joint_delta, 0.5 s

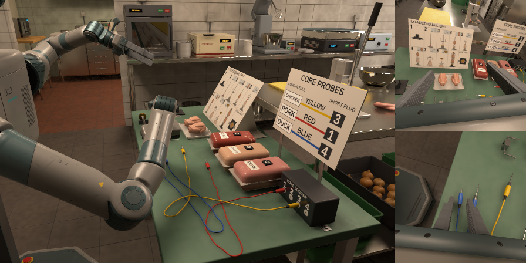R joints 57 12 -57 103 -106 93 -26, 517 106 800, -12 46 -88, 97 25 0, 30. L joints 75 99 -49 141 71 -54 -111, 513 426 1109, 88 -13 -45, 4 -94 35, 128. Torso joints 586. Camera 508 -879 1309, 15 91 -39, 99 -16 1

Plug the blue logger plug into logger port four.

R477490489487471485488500 L500500499500499501501500
